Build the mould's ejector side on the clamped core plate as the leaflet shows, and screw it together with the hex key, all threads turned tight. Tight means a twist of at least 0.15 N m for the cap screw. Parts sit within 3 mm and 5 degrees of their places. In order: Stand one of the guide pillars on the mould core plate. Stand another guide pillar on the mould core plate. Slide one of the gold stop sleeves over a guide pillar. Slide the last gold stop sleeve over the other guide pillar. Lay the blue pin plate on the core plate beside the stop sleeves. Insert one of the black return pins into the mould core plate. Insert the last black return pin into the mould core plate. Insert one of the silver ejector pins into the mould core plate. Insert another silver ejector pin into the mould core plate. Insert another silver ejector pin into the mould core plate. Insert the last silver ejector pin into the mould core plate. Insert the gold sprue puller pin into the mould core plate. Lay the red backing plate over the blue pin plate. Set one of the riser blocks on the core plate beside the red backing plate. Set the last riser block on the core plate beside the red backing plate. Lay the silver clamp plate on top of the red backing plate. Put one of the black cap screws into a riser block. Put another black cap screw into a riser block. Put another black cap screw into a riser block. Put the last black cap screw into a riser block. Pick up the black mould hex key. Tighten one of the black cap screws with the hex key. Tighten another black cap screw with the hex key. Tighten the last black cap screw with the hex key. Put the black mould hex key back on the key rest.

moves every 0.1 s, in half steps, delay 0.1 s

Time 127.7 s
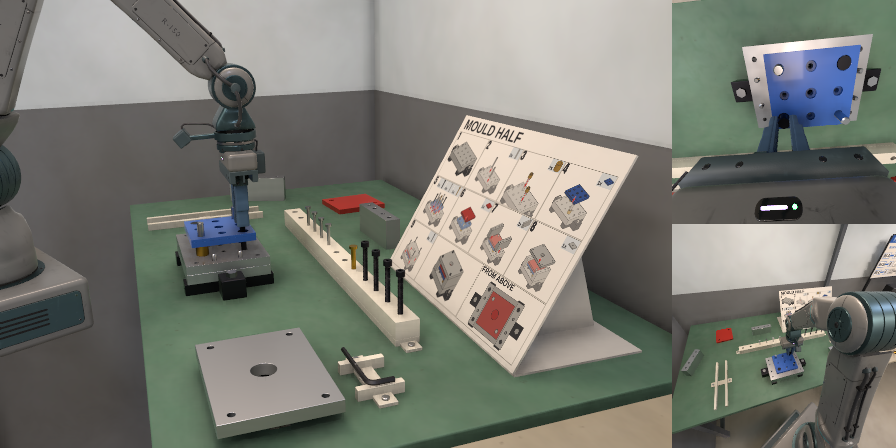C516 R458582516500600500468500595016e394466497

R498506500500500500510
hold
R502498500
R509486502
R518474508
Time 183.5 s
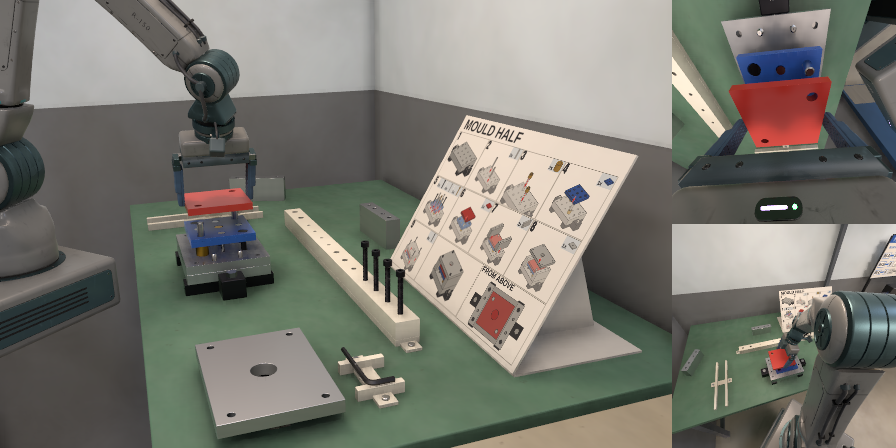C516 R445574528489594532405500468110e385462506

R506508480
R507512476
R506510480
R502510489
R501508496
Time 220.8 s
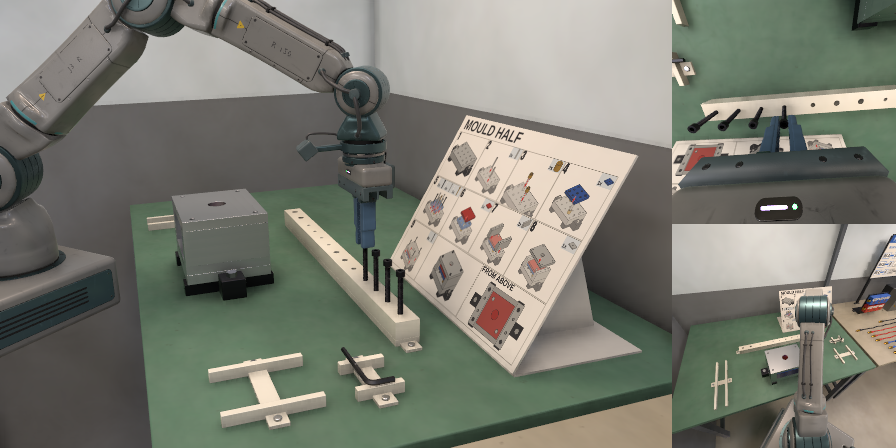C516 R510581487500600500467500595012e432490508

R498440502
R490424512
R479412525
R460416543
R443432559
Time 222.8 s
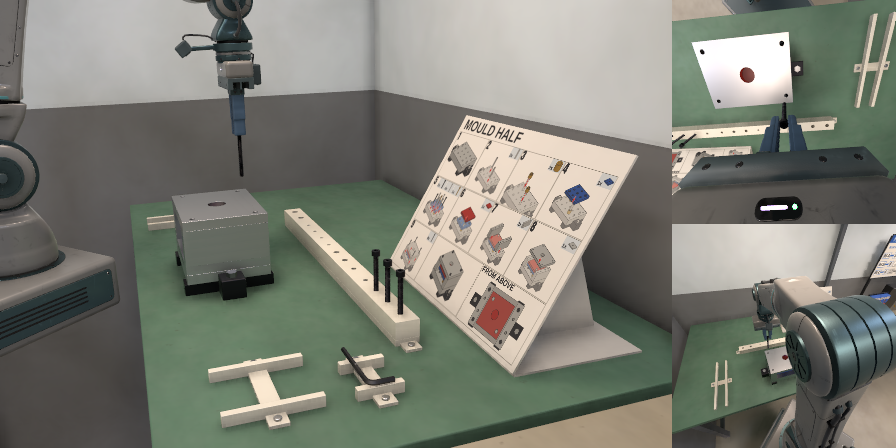C516 R454548546500600499467501595012e378461516

hold
R500500500502500500500
hold
hold
hold
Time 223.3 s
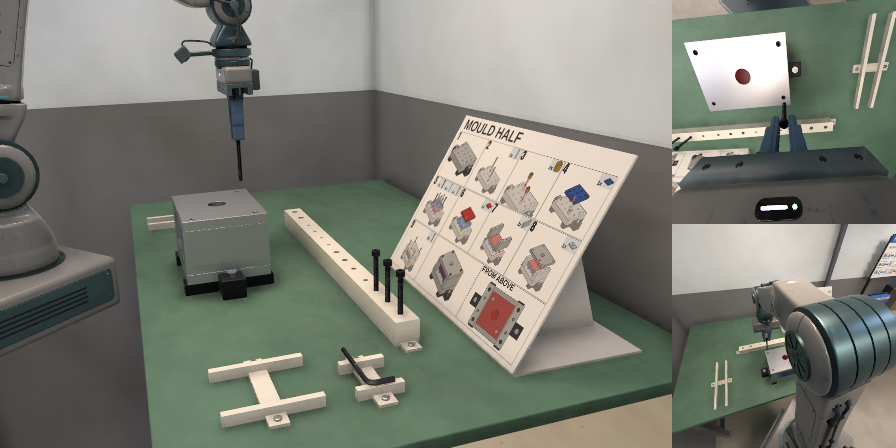C516 R454549547500600500467500595012e378461516

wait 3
R495512497498500500500
R489524496
R489526496498500498500
R493520497
R498514498
R500514500
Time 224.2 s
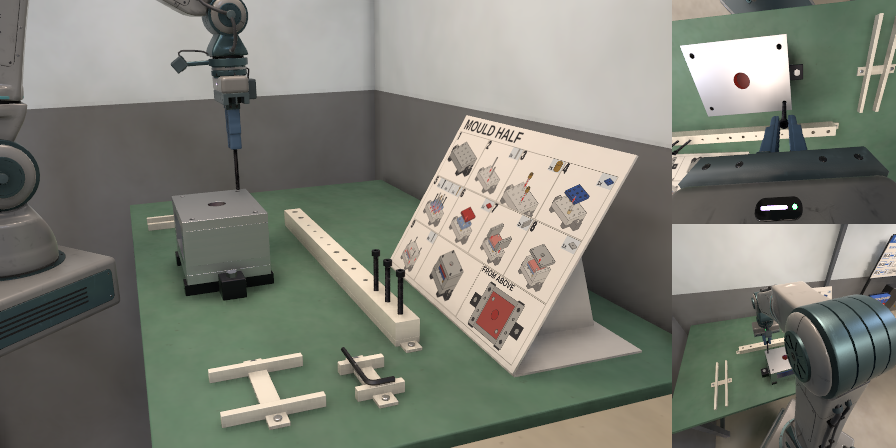C516 R452554546501600499467501595012e378461516

R500518502
R500520500
R500518500
R500514500
R500508500
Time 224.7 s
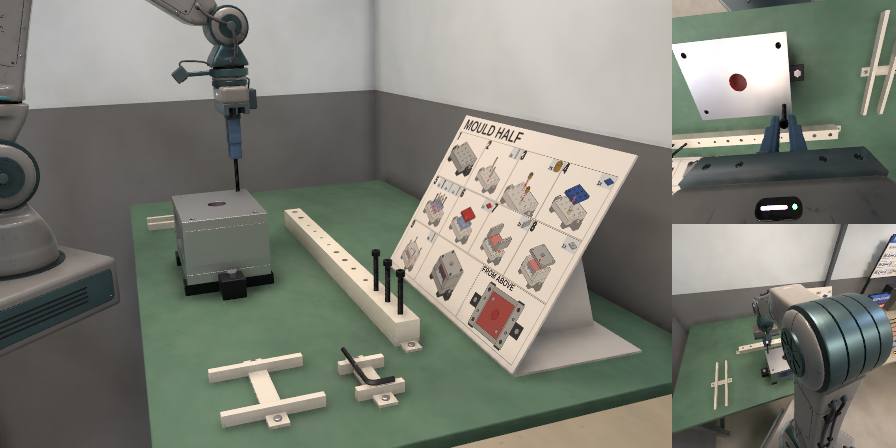C516 R452558546501600499468501595012e379461517

hold
hold
R500514500
R500528500
R500544500
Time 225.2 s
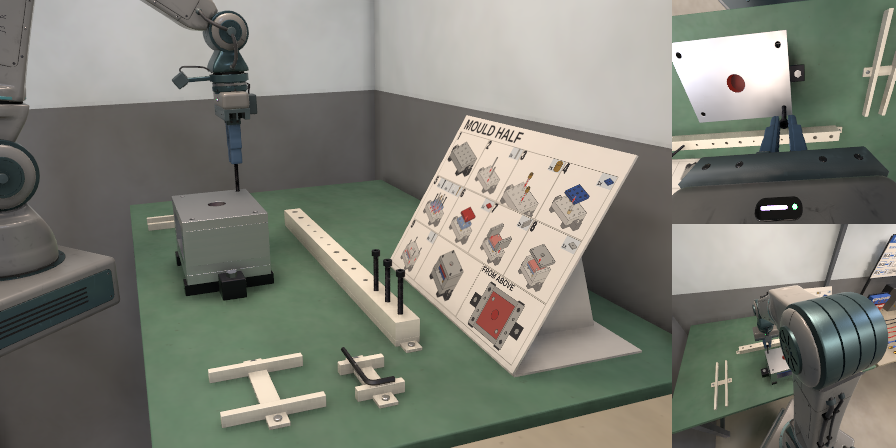C516 R452561546501600499468501595012e380461518

R500548500
R500546500
R500536500
R498524500
R500516500
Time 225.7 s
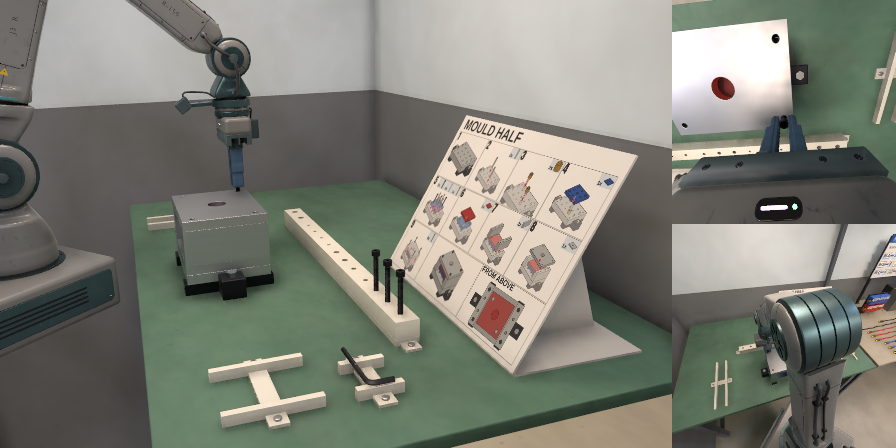C516 R452572547500600499467501595012e385463521

hold
R500504500498500500515
hold
hold
hold
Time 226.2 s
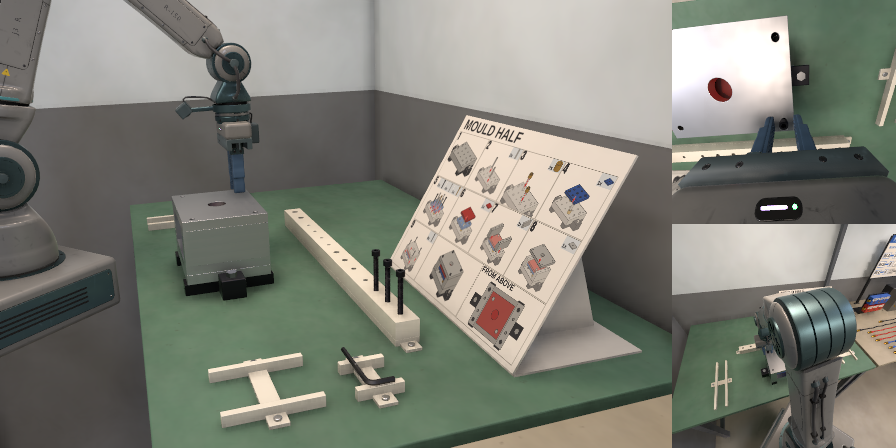C516 R452574546500600498467502595027e386463522

R500496500
R502480500
R505460495
R520444477
R536440457
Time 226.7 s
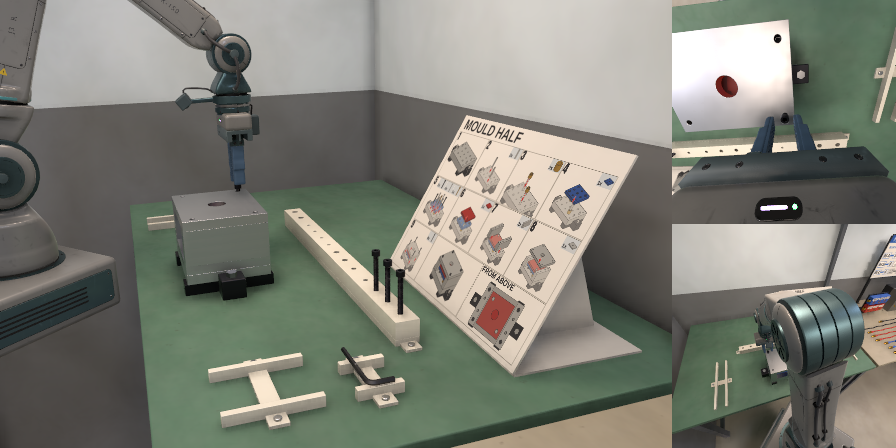C516 R453568546500600498467502595027e384463521

R556454437
R567474424
R574490416
R576498416502500500500
R575500414
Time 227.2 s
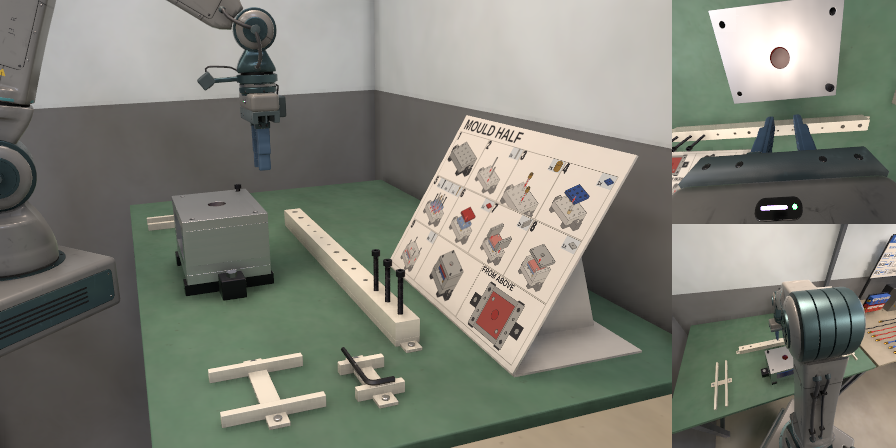C516 R466560530500600498467501595027e388464518

R573502414500500500500
R573502414
R574500416e565528478
R573500414
R575500414
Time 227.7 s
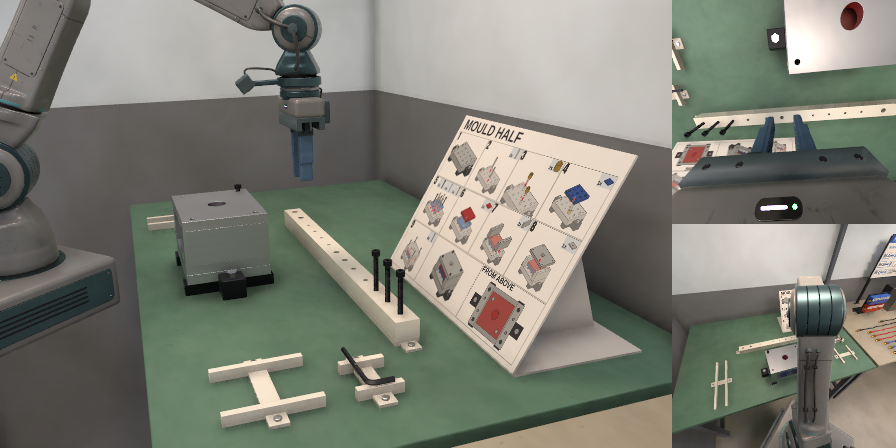C516 R487560506500600499467501595027e404470515

R576502416
R574504416
R572512417
R569524421502500500500
R556548437
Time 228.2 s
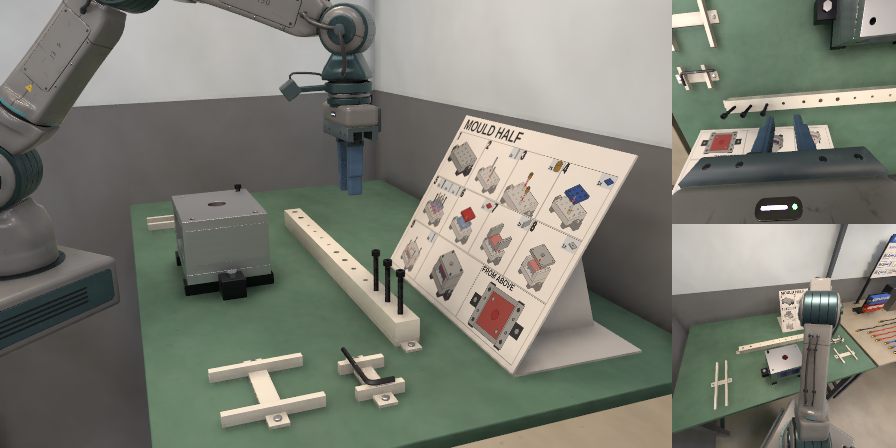C516 R506561484500600499467500595027e422481507

R539566455
R520564479
R507548492
R500526500
hold
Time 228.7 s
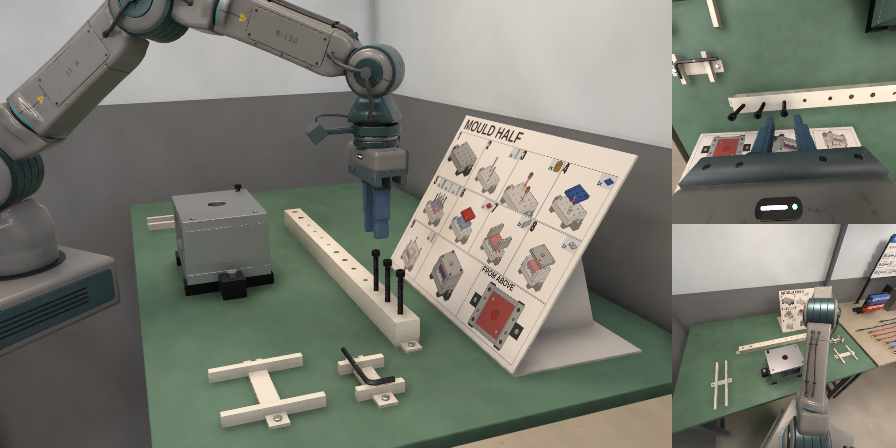C516 R513575476499600500467500595027e433492501

hold
hold
hold
R500516500
R500532500
R498542500
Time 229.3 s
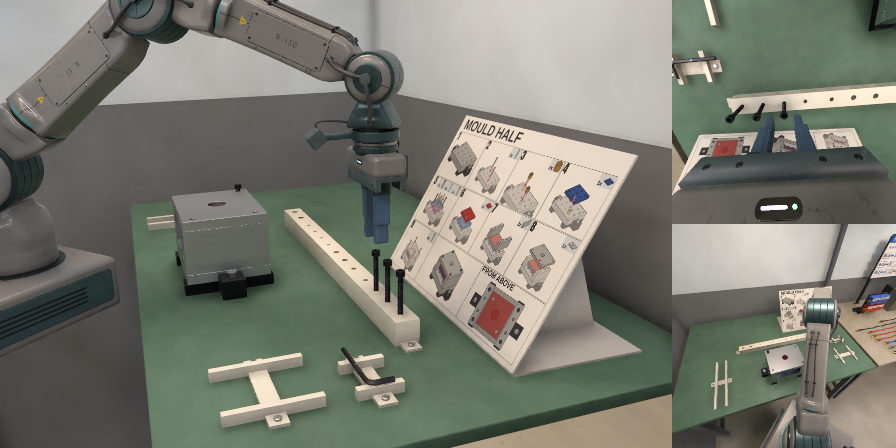C516 R513577476500600500467500595027e434492501

R500534500
R498520500
R500508500
hold
hold
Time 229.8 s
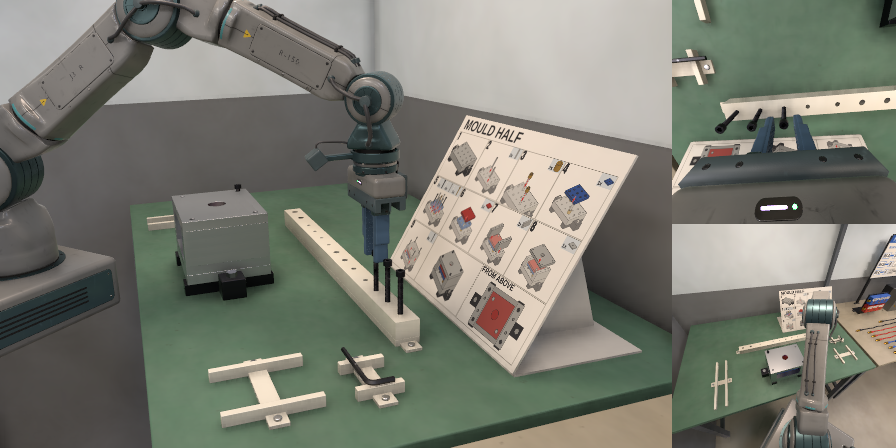C516 R513584476500600500467500595027e435494501

R500500500500502500473
hold
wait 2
R500496500
R500482500
R500466500
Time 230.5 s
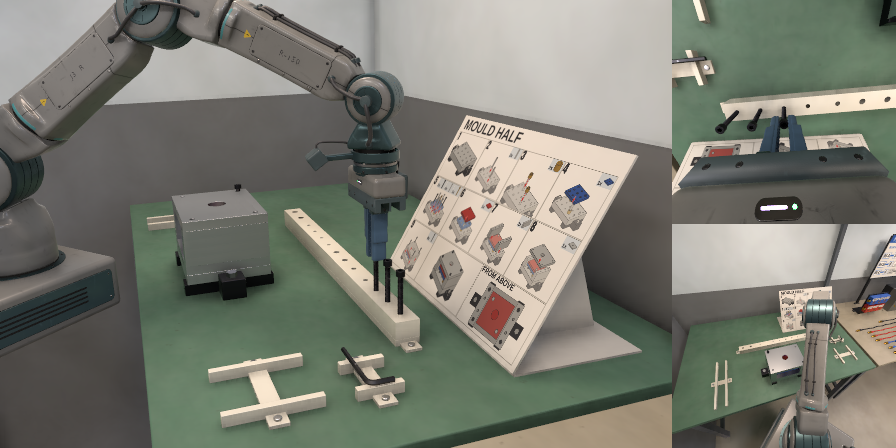C516 R513583476500600500468500595012e435494501

R498452500
R497442503
R490424510
R476414520
R452418535
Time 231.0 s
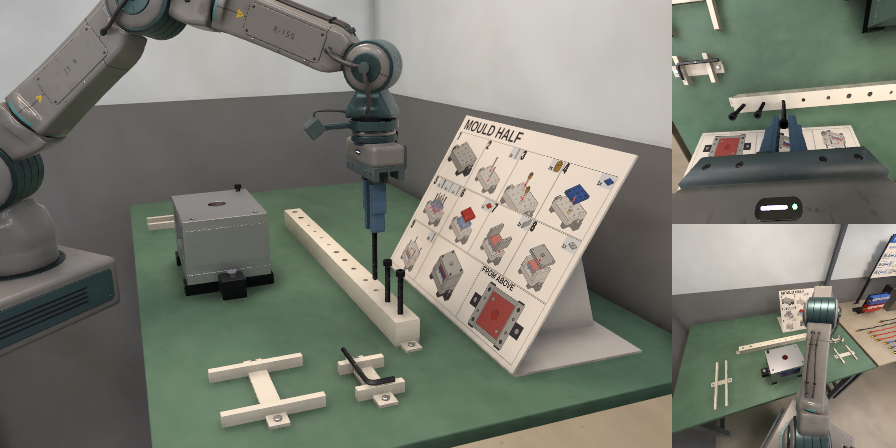C516 R513571477500600500468500595012e431490502

R433434548
R421456558
R414472564
R410482567
R408484565
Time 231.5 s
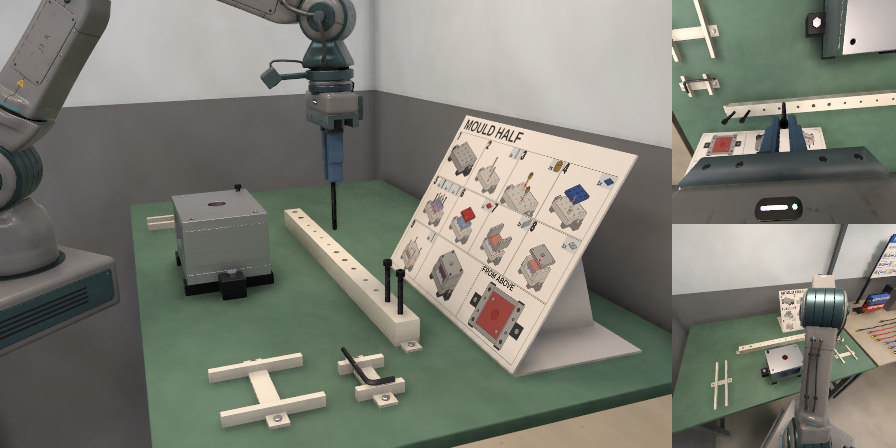C516 R496556489500600500468500595012e413474508

R410484565
R410484567
R410484567
R410484567
R410484567
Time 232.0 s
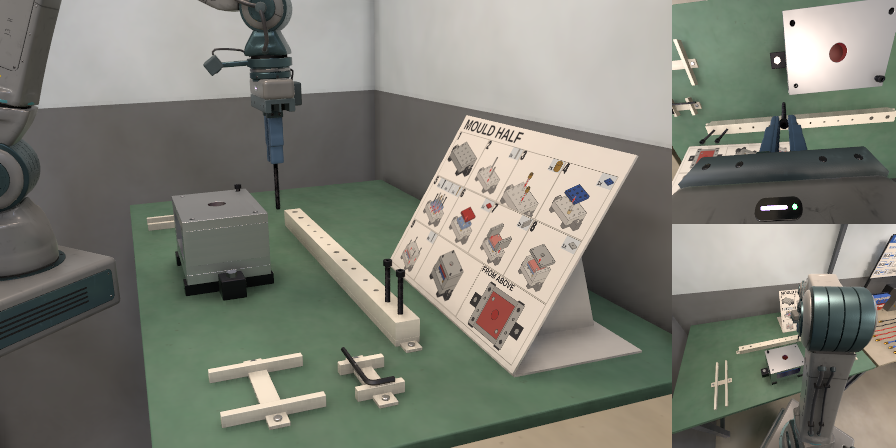C516 R472552506500600500468500595012e390463512

R410486567
R410486567
R410484567
R410484567
R410486565
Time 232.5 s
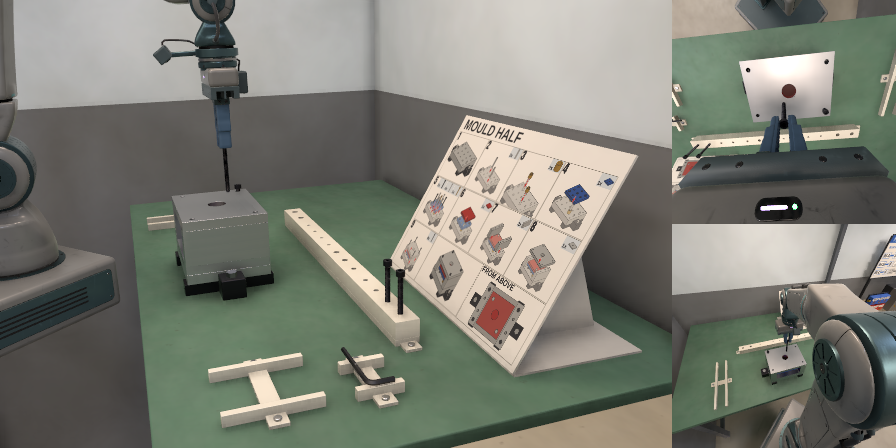C516 R449548524500600500468501595012e369459508

R417492561
R430498552
R453512537
R475522518
R493518506
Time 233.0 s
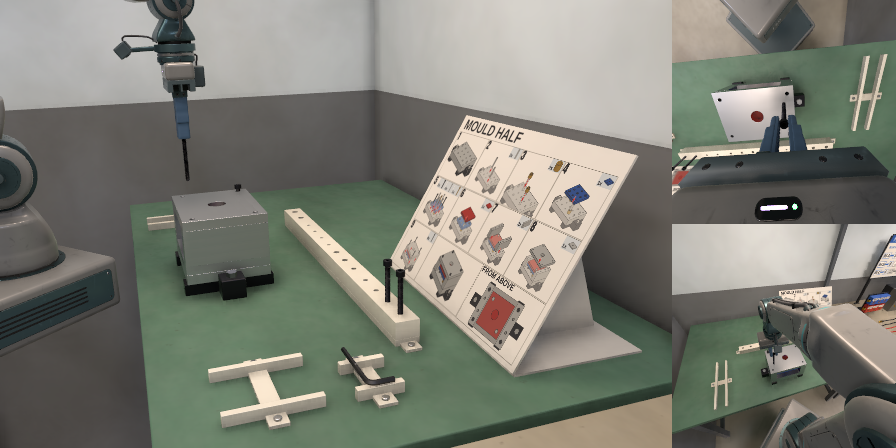C516 R430547538500600499468501595012e356459503

hold
R500500500
hold
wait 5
R496512499
R489522496
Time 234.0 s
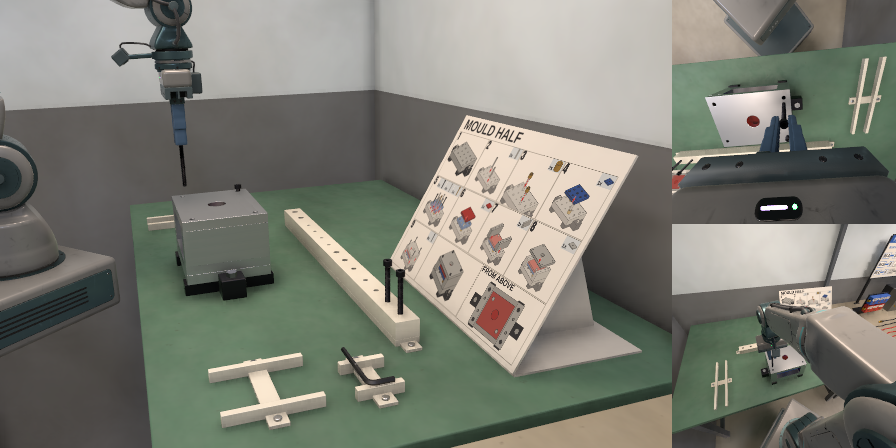C516 R429550538500600500468500595012e356459503

R489524496
R493518497
R498516500
R500516500
R500516502
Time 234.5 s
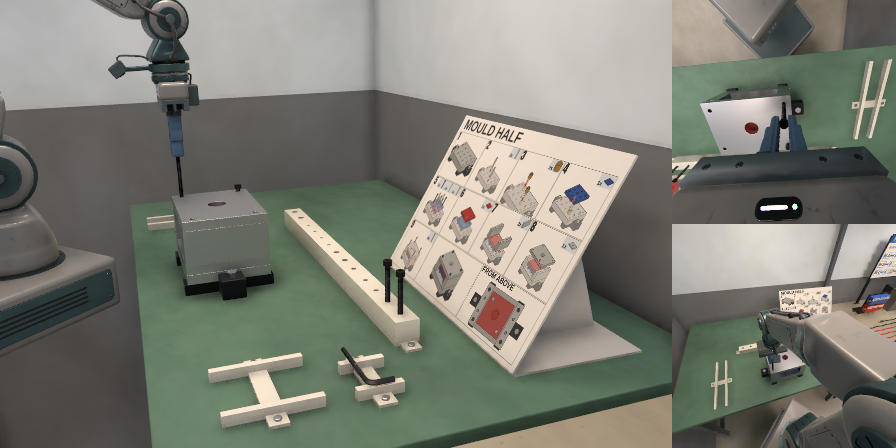C516 R427555538500600500468500595012e356459503

R502518502
R500518502
R500516500
hold
hold
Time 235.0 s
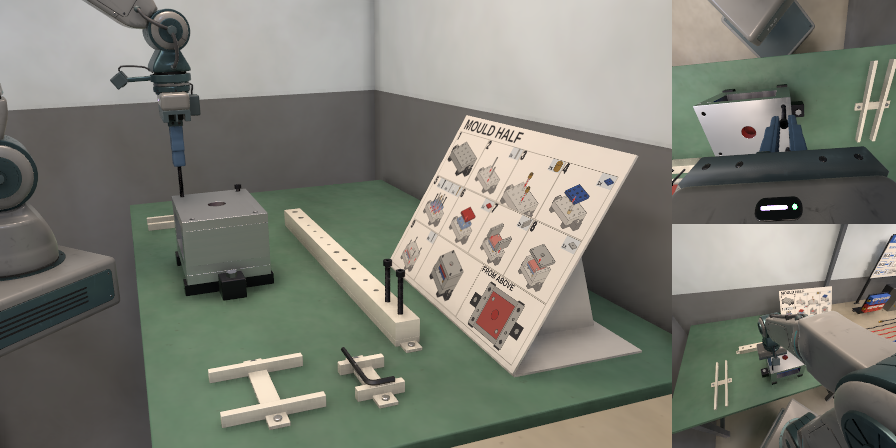C516 R427560538500600500468500595012e358459505

hold
R500514500
R500528500
R500544500
R500548500
R500544500
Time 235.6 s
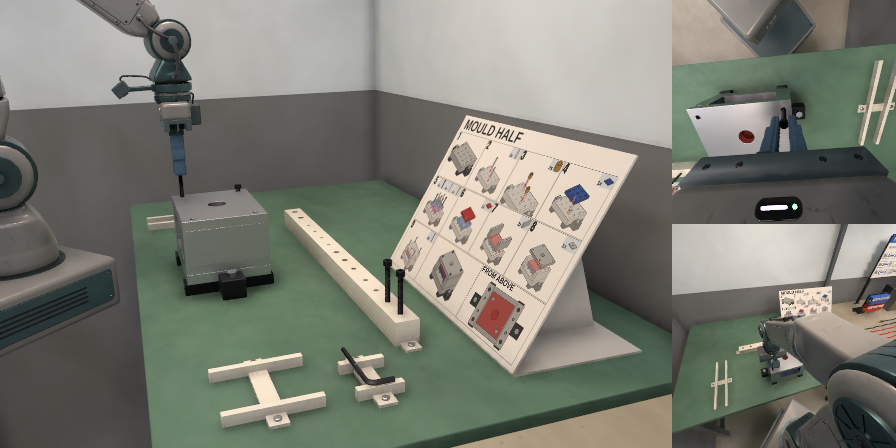C516 R428565538500600500468500595012e361459506

R500536500
R500526500
R500516500
R500508500
R500502500500500500515
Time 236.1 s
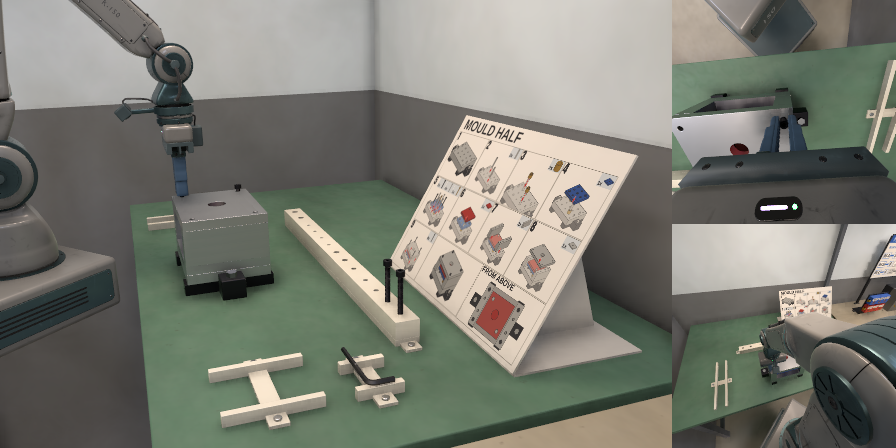C516 R428573538500600500468500595012e367459509

hold
R500500500
hold
R500496500
R502480498
R507462494
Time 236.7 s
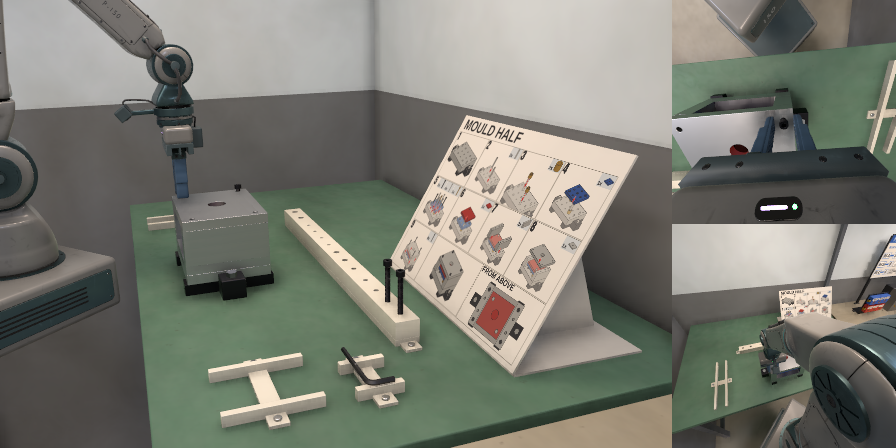C516 R428573538500600500468500595027e367459509

R522446481
R542442466
R565456449
R579474438
R587490432
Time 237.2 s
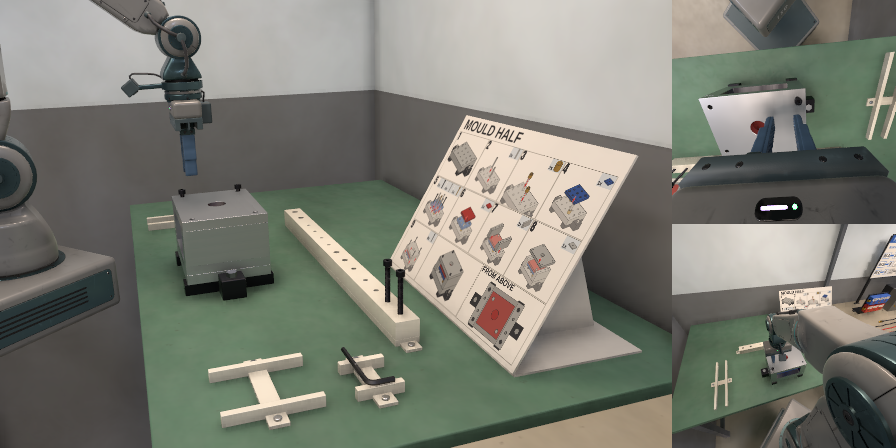C516 R435561532500600500468500595027e364459507

R589498429
R587502430
R587502430
R587500430
R587500430
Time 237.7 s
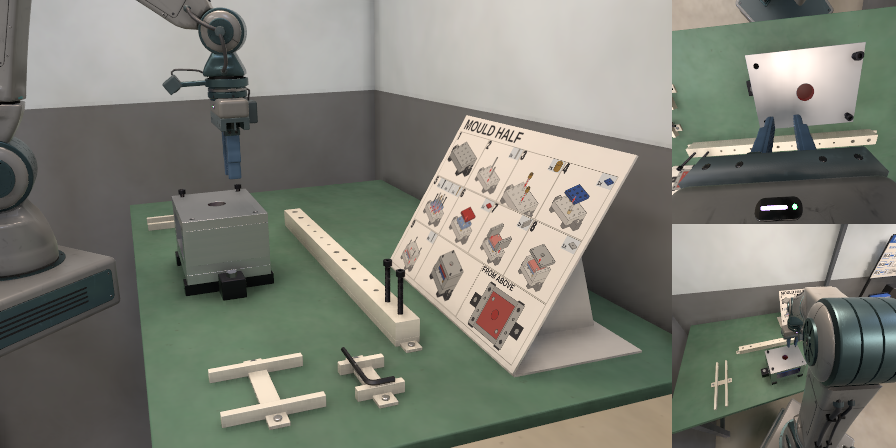C516 R458560514499600500468499595027e381461511

R587500430
R587502430
R587502430
R587500430e577536479
R587500430
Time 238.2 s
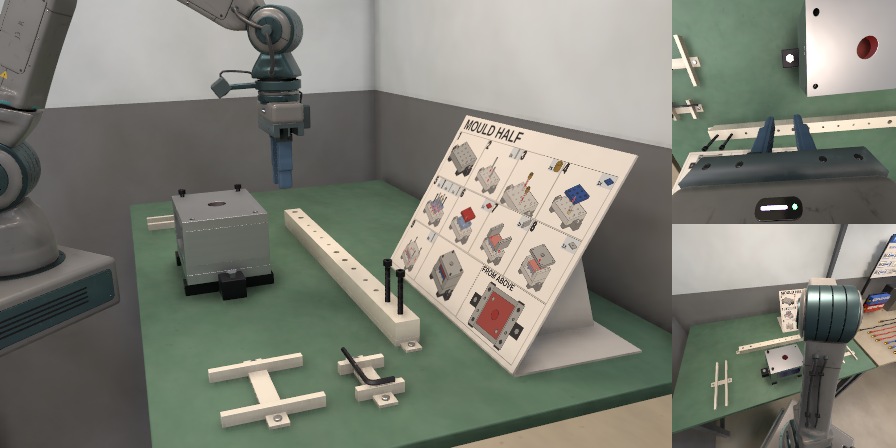C516 R480560496499600500468499595027e401468511

R587500430500498498500
R587502432
R585504432
R584514433
R580526435
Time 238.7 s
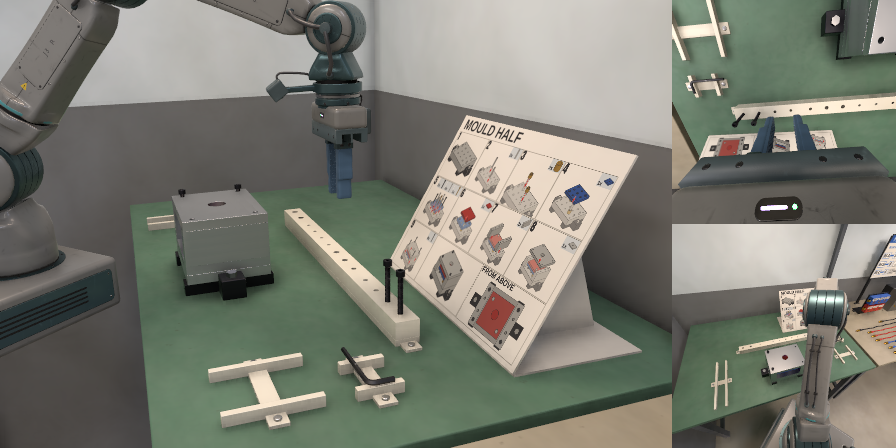C516 R503560478499600500467500594027e422481504

R565548449
R545566463
R523564483
R509548494
R500524500
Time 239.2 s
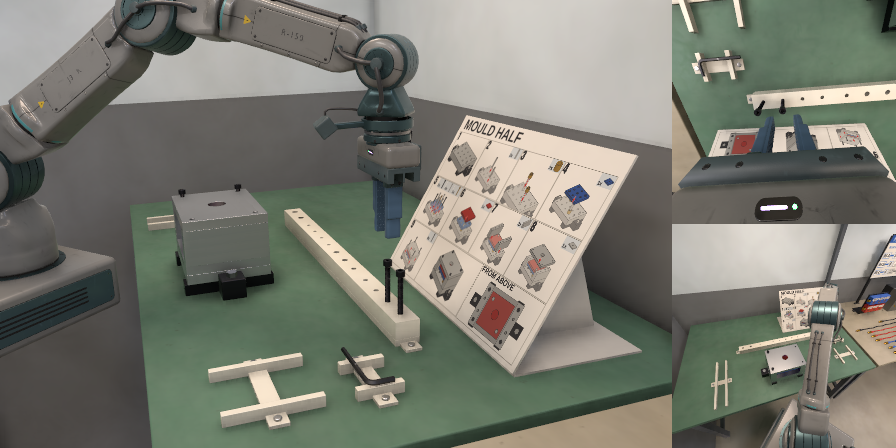C516 R517572466499600500467499594027e437497496

R500508500
R500500500
hold
hold
hold
R500514500
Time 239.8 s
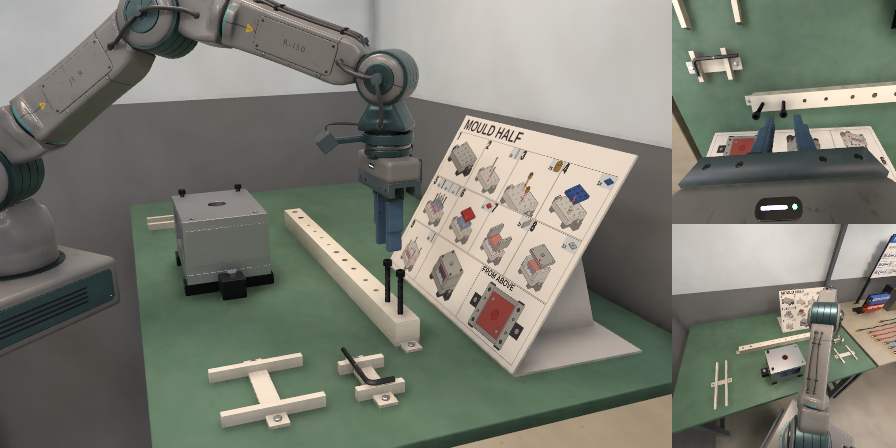C516 R517576466500600500467500595027e437498496

R500530498
R498538498
R498532498
R498520500
R500508500
